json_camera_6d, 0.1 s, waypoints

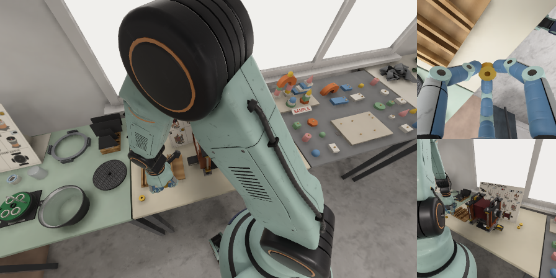R -171 175 674, -2 56 83, 36 78 -52, 20, tips 0 -17 146, 17 10 146, -16 10 146. Base. Camera 771, 0 -56 -83
{"arm": {"position": [-0.171, 0.175, 0.674], "rotation": [0.934, -0.286, 0.214, 0.357, 0.777, -0.518], "gripper": 0.020, "thumb": [0.000, -0.017, 0.146], "index": [0.017, 0.010, 0.146], "middle": [-0.016, 0.010, 0.146]}, "base": [0.000, 0.000, 0.000]}

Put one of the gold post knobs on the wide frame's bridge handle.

{"arm": {"position": [-0.102, 0.105, 0.619], "rotation": [0.994, -0.088, 0.068, 0.111, 0.826, -0.553], "gripper": 0.005, "thumb": [0.000, -0.008, 0.143], "index": [0.007, 0.004, 0.142], "middle": [-0.006, 0.003, 0.141]}, "base": [0.000, 0.000, 0.000]}
